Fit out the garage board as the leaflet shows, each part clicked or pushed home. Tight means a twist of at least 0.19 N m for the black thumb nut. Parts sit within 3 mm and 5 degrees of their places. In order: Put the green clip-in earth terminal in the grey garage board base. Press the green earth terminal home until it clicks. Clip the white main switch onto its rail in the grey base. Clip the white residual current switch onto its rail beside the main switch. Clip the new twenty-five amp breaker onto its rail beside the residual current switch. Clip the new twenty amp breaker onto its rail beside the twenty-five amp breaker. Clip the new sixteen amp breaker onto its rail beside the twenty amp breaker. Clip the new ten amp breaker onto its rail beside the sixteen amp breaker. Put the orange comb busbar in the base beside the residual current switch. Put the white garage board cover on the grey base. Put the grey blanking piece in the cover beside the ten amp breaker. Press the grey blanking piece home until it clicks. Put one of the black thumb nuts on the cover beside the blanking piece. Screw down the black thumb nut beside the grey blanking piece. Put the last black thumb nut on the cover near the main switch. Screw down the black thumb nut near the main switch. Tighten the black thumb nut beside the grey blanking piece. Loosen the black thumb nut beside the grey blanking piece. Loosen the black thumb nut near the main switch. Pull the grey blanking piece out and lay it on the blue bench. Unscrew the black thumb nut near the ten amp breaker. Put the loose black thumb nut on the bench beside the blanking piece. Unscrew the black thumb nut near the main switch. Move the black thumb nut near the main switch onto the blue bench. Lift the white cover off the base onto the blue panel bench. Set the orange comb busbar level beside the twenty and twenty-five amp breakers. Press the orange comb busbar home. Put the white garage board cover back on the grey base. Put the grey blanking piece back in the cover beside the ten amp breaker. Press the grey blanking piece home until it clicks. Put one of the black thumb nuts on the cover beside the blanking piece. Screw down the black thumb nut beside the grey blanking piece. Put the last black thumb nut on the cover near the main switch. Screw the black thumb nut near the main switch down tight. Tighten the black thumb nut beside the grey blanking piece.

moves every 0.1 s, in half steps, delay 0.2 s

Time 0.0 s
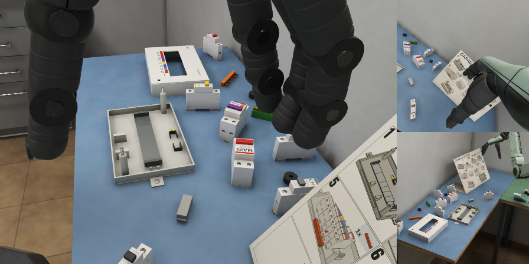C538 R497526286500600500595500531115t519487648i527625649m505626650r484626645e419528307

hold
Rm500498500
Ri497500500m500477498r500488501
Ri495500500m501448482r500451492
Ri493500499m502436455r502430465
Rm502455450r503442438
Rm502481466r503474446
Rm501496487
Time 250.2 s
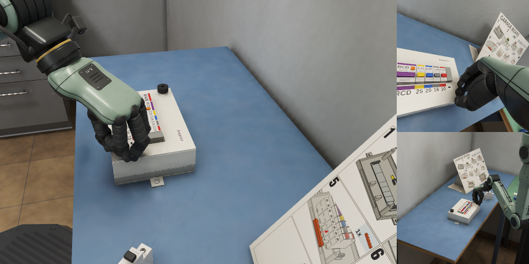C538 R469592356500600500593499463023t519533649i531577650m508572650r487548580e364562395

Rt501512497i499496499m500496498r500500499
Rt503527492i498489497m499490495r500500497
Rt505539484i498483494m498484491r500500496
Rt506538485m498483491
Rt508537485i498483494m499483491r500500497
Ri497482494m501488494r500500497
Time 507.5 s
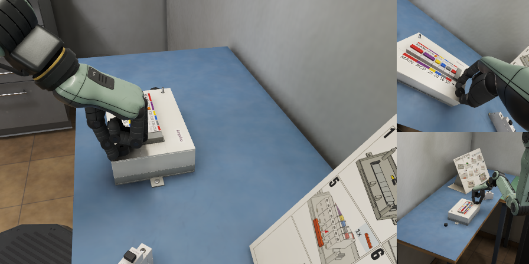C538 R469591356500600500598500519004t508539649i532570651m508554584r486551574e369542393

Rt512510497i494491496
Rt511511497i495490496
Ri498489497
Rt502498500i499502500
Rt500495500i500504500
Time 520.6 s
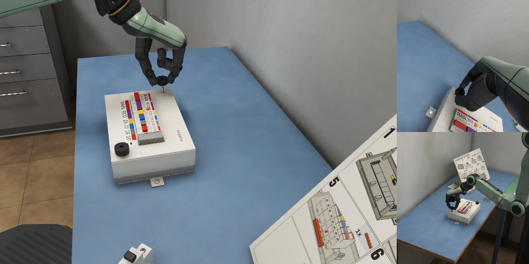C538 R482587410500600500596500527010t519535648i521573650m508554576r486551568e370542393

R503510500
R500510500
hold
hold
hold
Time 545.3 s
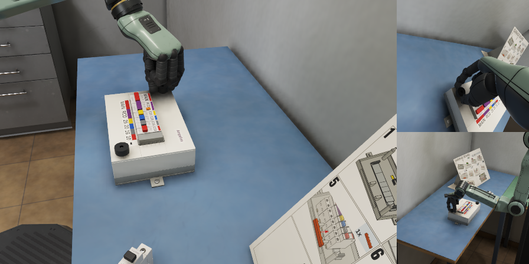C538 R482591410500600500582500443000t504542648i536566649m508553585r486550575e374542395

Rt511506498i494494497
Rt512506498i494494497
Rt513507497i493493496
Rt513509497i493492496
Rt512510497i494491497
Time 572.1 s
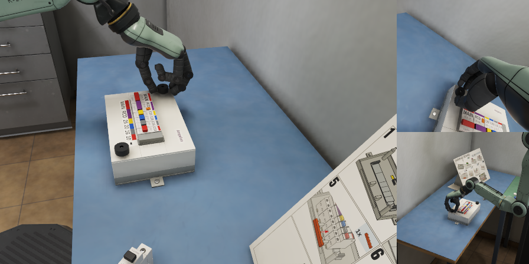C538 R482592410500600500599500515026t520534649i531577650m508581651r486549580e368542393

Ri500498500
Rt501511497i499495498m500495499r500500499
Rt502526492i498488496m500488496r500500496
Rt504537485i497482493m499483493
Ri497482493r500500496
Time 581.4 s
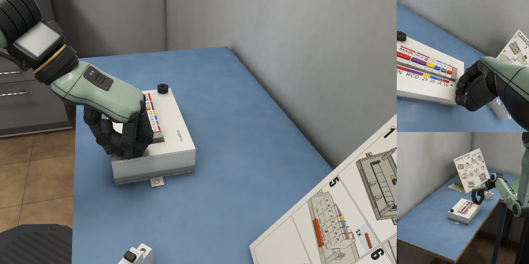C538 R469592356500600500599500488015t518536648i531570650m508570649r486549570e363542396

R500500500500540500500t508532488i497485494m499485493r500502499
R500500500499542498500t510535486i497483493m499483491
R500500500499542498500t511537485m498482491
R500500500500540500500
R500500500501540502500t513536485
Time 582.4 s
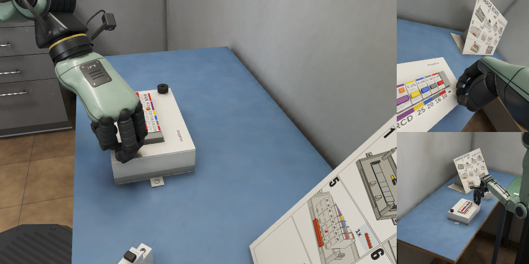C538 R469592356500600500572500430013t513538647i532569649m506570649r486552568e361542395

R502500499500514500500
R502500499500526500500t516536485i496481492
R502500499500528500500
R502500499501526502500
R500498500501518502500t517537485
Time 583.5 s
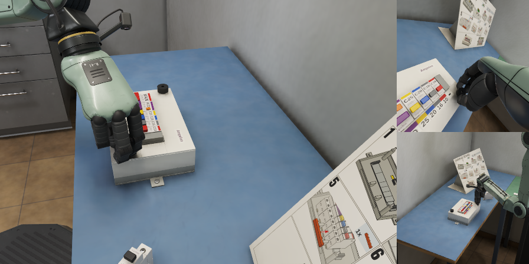C538 R469592356500600500556500417014t515537648i531570649m506570649r486552568e364542394

R499498498i500501500m500500499
Rt495500499i500501500m500500499
Rt497500499i500501500
Ri500501500m500501500
R500496500t499497500i499505500m499504500r500500501
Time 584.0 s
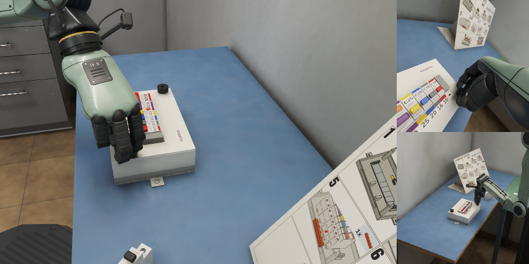C538 R469591356500600500556500417019t515534648i532571650m506573649r486552568e364542394

R500492500t502494500i500511499m500510500r500498505
R500478500t504491501i499514500m502512501r500499506
R500464500t504491500i500513500m502512500r500499506
R500444500t503494500m502508500r500499506
R500428500t502497500r500498505
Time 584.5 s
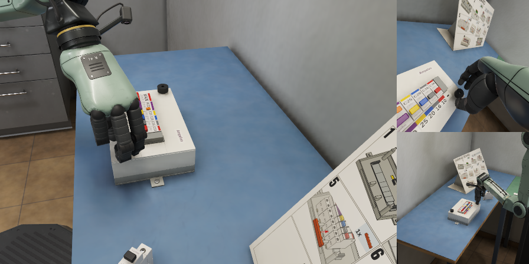C538 R469587356500600500555500417041t517525648i531586650m507586650r486551574e364542394

R500420500r500498504
R500422500
R500436500
R500454500
R500476500
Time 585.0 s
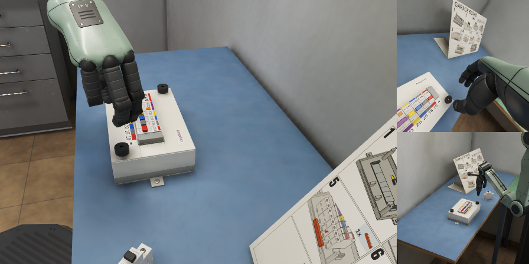C538 R469567356501600500555500417048t519522648i531590650m508590650r486548579e370542393

hold
hold
R500500500
hold
hold
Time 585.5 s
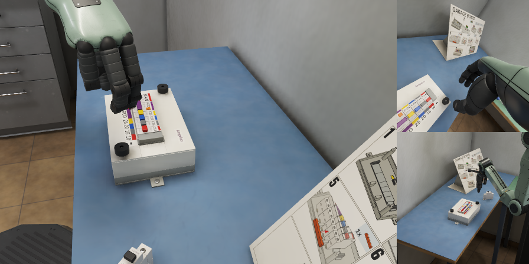C538 R469564356500600500555500417048t519522648i531590650m508590650r486548579e371542392

hold
hold
hold
hold
hold
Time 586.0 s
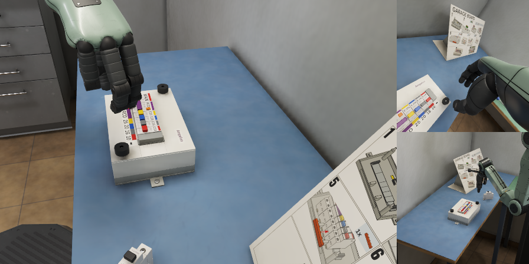C538 R469564356500600500555500417048t519522648i531590650m508590650r486548579e371542392

done
